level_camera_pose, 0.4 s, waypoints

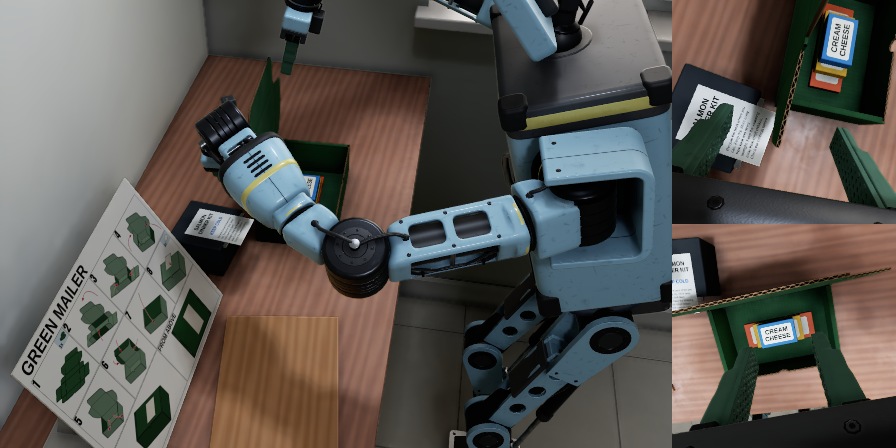R -77 817 1372, -21 98 1, 11 1 99, 44. L -150 940 1170, 8 86 50, 99 -1 -13, 79. Base. Camera 1982, 1 67 74, 100 -2 0
R481704593479598501511501599044 L463735542508586550599499487079 B500500500

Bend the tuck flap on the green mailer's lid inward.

R469704581479598501511501599044 L463739545507586550599499488079
